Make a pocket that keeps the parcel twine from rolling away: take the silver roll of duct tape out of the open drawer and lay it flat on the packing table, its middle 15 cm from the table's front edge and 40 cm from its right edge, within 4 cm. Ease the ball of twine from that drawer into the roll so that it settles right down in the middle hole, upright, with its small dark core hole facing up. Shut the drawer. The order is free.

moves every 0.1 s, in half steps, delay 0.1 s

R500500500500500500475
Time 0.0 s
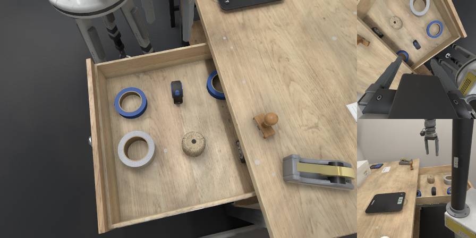C569 R491591336500600500417500556080e443502402

R498504495500498500500
R495512488497496501500
R488526474496488500500
R481542462493482501500
R472558444490476502500
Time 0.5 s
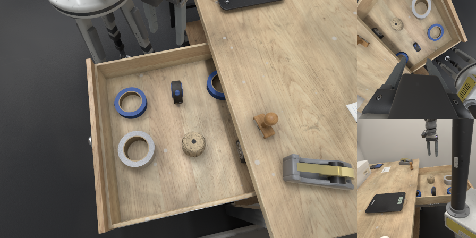C569 R489595333500600498414501551055e443503401

R468568433487470503500
R467572426486468502500
R466576425486466502500
R466578425487466500500
R468580429487466500500
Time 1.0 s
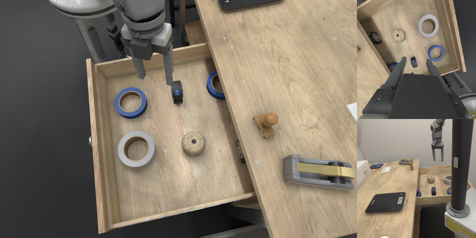C569 R481613315500599487404503527055e444510391

R470582434486466502500
R473586438486466502500
R475588443486466502500
R476590448486466502500
R483590458486466502500
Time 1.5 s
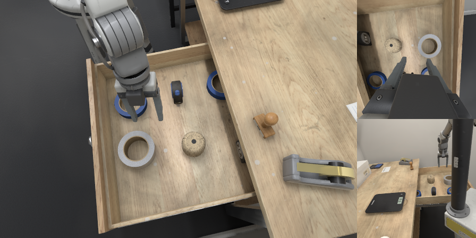C569 R474634299504597477400503497055e441521378

R486588464486468502500
R492582476487472500500
R495570484489478499500
R496548494493484501500
R499530497496490500500
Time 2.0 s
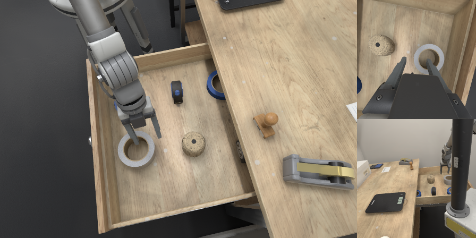C569 R471654293510594469404501473055e439533368

R500516500497494501500
R500508500
hold
hold
R500502500
R500510500
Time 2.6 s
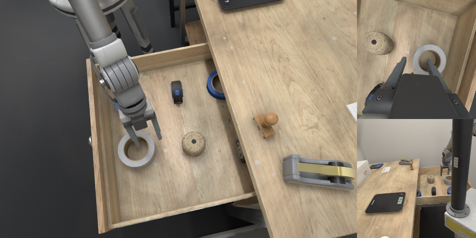C569 R472657292510594467405500469055e439536367

R500522500
R499540497
R499554497
R499562497
R501556498
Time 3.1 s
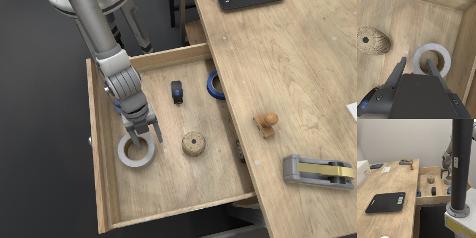C569 R471666292510594468405500469055e440541365

R501540498
R500526500
R500512500
hold
hold
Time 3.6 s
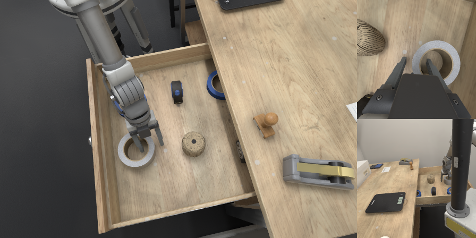C569 R471674292510594468405500469055e442549363

hold
R500500500500500500460
R500500500500500500460
R500500500500500500460
R500500500500500500466
hold
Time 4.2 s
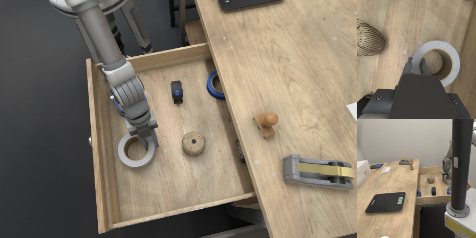C569 R471674292510594467405500469021e442549363

hold
R500494500
R502482501500498500500
R504458500500494500500
R509432500500492500500
R512408504500490500500
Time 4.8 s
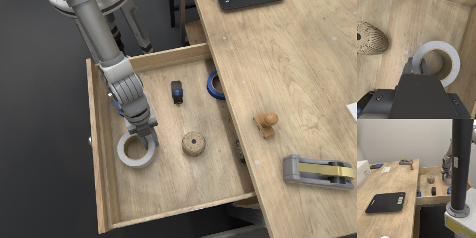C569 R472669292512594468406500467021e441546363

R521392508500486500500
R530388515499484502500
R544396524499482502500
R562408537500482500500
R571420546500484500500
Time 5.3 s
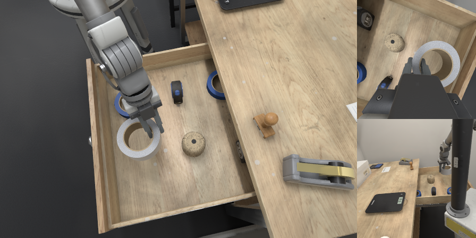C569 R480643296515594469411500455021e436529370

R584434555500484500500
R589448559499484502500
R591458560500486500500
R592462561500486500500
R595464560500486500500
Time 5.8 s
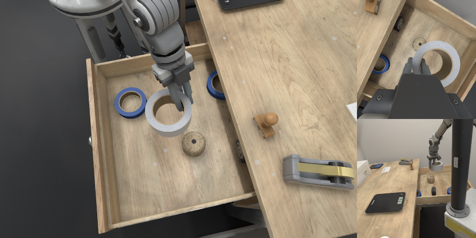C569 R501629310520594472417500444021e443520380

R600468558500484500500
R603472553500484500500
R603476549500484500500
R608482547500486500500
R609488545500486500500
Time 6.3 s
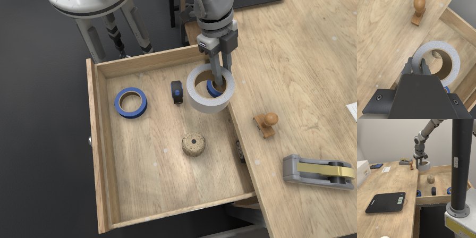C569 R526622324523594475426500433021e453520386

R610492539497486501500
R612496535498484499500
R613498533498484499500
R613500533500486500500
R607508531498488499500
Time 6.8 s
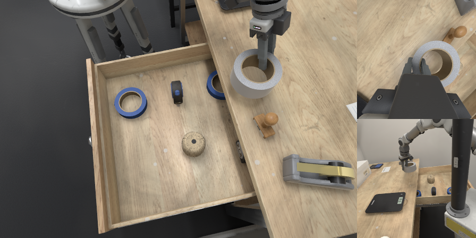C569 R554621333526594478435500424021e467531389

R596526527498488499500
R569540518498490499500
R539550511
R517546502
R505534498
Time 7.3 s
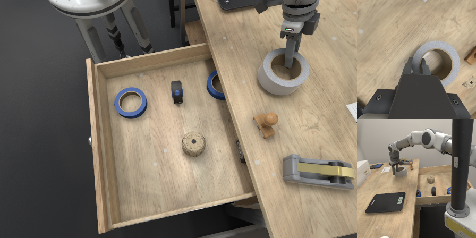C569 R572630339527594480441500419021e481553392

R501518498
hold
hold
R500502500500500500540
R500502500500500500540
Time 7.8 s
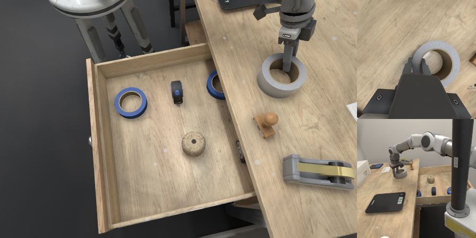C569 R573633339527594480441500419021e482556392

R500502500500500500540
R500500500500500500540
hold
hold
R500498500
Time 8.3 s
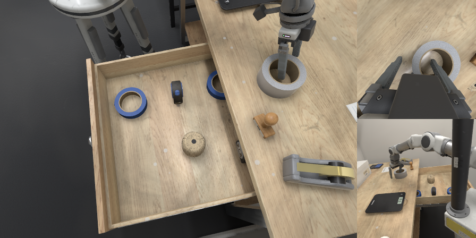C569 R573634339527594480441500419080e482556392

R500490500
R500474500
R500450500
R496430498
R475422488500502500500
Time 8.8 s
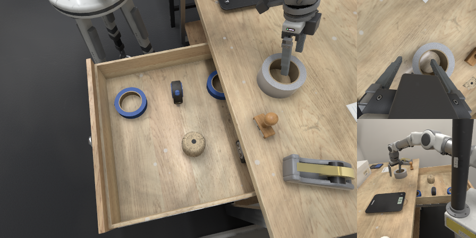C569 R573627338528594480441500419080e482554392

R447428476500504500500
R419460465500508500500
R404492459500510500500
R396508453500512500500
R396510453500510500500
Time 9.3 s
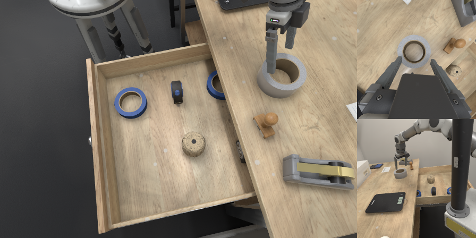C569 R556616331527594478436500423080e471535389

R397510456500510500500
R395510455500510500500
R396510453500512500500
R396512453500512500500
R399518452498512499500
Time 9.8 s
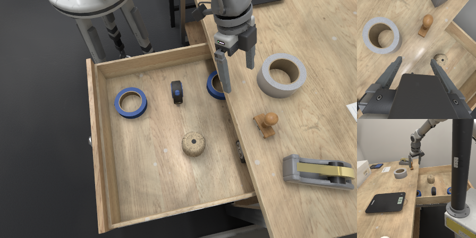C569 R530619319525594475429500429080e456523385

R402524450498512499500
R413542446500512500500
R426558441500514500500
R444576441500514500500
R463586444498514499500
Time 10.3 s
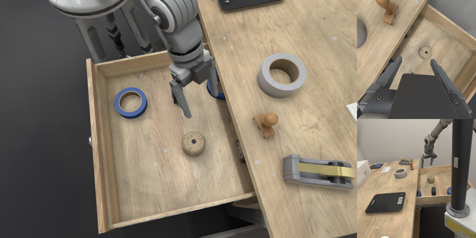C569 R508629306523593472422500438080e446523379

R482592451498512499500
R493592454498510499500
R504578464498508499500
R505562471498506499500
R504542482500504500500
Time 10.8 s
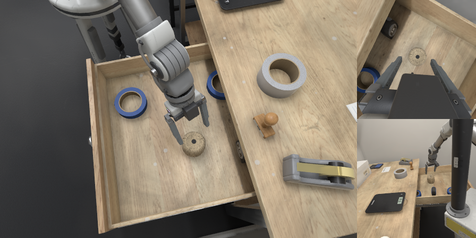C569 R505650294521593469416500445080e449539370

R503526490
R503512495500502500500
hold
hold
hold
R498510499
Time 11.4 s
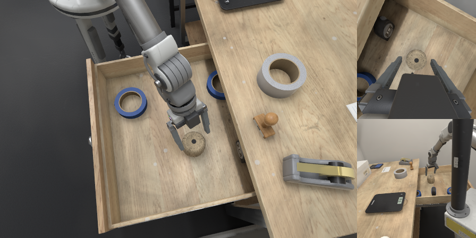C569 R505655292520593469415500447080e451546368

R498522499
R499540497
R501546498
R501540498
R501526498
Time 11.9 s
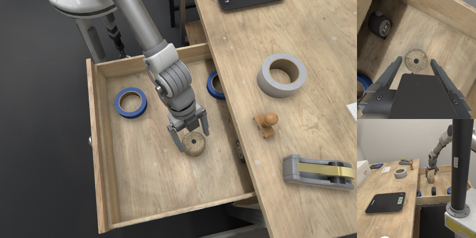C569 R505662292520593469415500447080e451551366

R499512497
hold
hold
hold
R500500500500500500492
